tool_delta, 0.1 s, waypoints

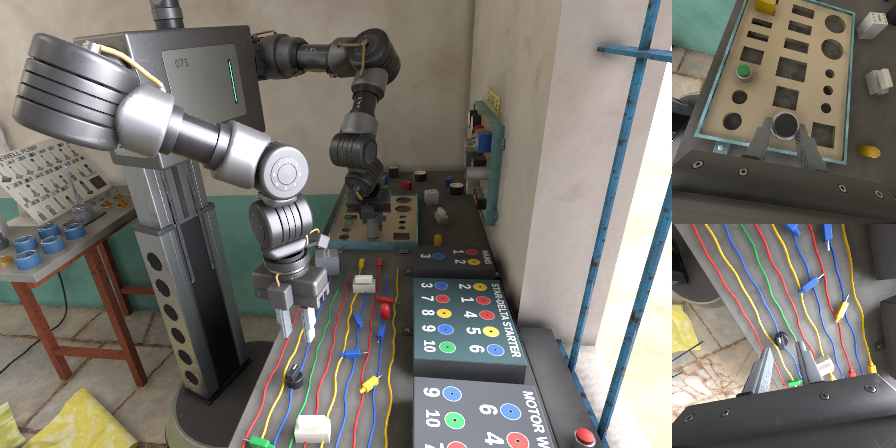R -101 450 535, 0 100 0, 93 0 -37, 32. L 61 478 1011, 10 83 56, 99 0 -17, 32. Base. Camera 555, -3 43 90, 100 8 0

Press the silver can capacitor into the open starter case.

R500500500501500498500 L498500503500500500489
